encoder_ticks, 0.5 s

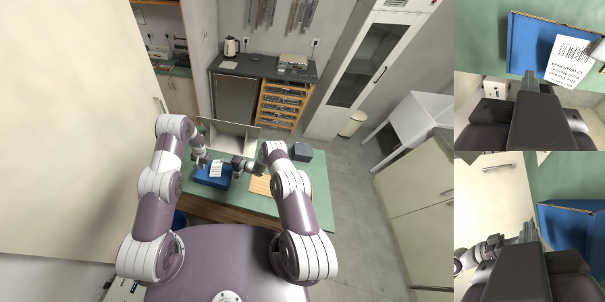R joints -3 81 12 75 -64 -69 100, 561 22 1011, 43 86 -27, -10 -25 -96, 0. L joints -6 67 -8 94 0 28 -10, 516 140 1017, 0 0 -100, -27 -96 0, 0. Torso joints 925. Base. Head 0 52. Camera 20 0 1794, 62 0 -79, 0 -100 0
2018,2971,2182,2906,1318,1261,3183,0,1979,2807,1952,3117,2052,2364,1936,0,925,0,0,2048,2047,2636

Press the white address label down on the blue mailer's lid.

2006,3035,2172,2844,1333,1267,3189,0,1948,2835,1954,3085,2052,2364,1967,0,925,0,0,2048,2048,2636
